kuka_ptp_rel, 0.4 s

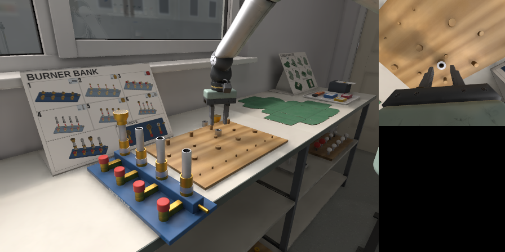R joints 60 53 -14 87 17 42 19, 249 -550 66, 0 0 -100, 99 -17 0, 41. Torso joints 544. Base. Camera 655 156 358, -35 -86 -36, -93 37 1

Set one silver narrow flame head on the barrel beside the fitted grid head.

PTP_REL {A1 0.28, A2 1.10, A3 0.27, A4 -0.22, A5 0.22, A6 -0.89, A7 -0.24}
